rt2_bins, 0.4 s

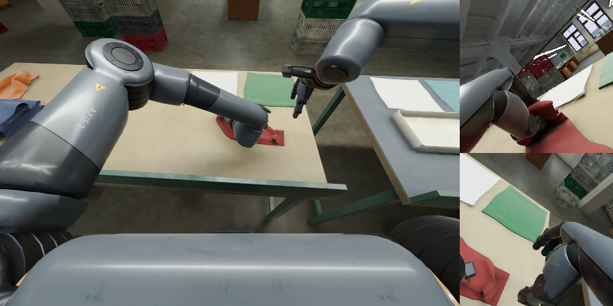R 510 -213 970, -1 0 -100, 97 -25 0, 70, tips 17 4 123, 27 90 125, 6 90 124, -16 90 121. L 631 15 841, 62 30 -73, -65 -31 -69, 1, tips 15 -32 124, 24 -50 125, 6 -50 126, -13 -48 121. Base. Head 0 58. Camera 119 0 1302, 53 0 -85, 0 -100 0

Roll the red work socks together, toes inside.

0 128 128 128 128 128 128 69 128 128 128 128 128 128 128 128 128 128 128 128 126 126 129 128 129 129 183 124 165 142 131 93 137 128 102 133 127 110 128 128 128 128 128 128
